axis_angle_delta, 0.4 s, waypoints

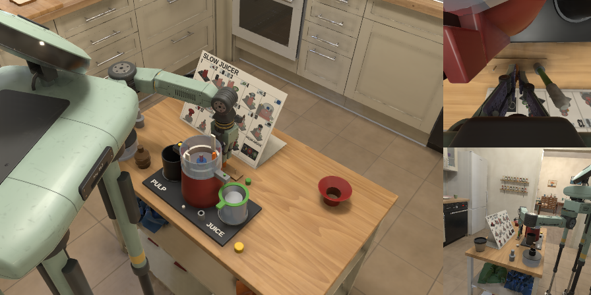R 549 -288 70, 0 0 -100, 47 88 0, 5. Base. Camera -441 -549 1100, 69 19 -70, 26 -97 -1

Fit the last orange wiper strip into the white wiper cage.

position: 0.0 0.0 14.6; gripper: 0.0
base: 0.0 0.0 0.0
